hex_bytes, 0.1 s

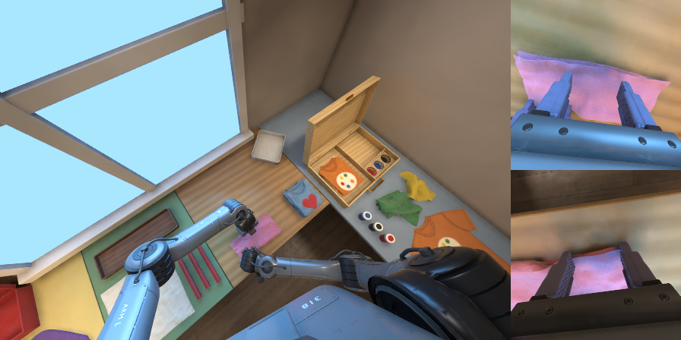R -26 951 -56, -3 100 2, -76 -1 -65, 64. L -32 909 71, 5 100 -6, 76 0 65, 64. Base. Head -25 67. Camera 966, 0 92 40, 100 0 0

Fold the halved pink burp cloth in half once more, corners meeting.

7FE8007DA80080080050980080080080080080051C800800800800800
